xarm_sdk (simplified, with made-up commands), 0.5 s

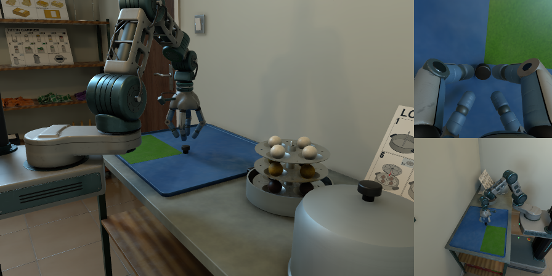R 518 118 898, 0 0 -100, 66 76 0, 44, tips 0 -31 158, 31 0 157, 0 31 158, -31 0 157. Base. Camera -79 -905 1243, 54 79 -29, 83 -56 1
arm.set_servo_cartesian([518.1, 117.9, 898.4, 179.9, 0.0, 139.0])
arm.set_gripper_position(231)
arm.move_thumb(0.0, -31.2, 157.7)
arm.move_index(31.4, 0.0, 157.2)
arm.move_middle(0.0, 31.4, 157.6)
arm.move_ring(-31.2, 0.0, 157.3)
base.move(0.0, 0.0, 0.0)

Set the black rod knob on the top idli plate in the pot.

arm.set_servo_cartesian([517.8, 117.5, 881.5, 180.3, 0.0, 139.6])
arm.set_gripper_position(229)
arm.move_index(31.1, 0.0, 157.2)
arm.move_middle(0.0, 31.6, 157.5)
arm.move_ring(-31.3, 0.0, 157.3)
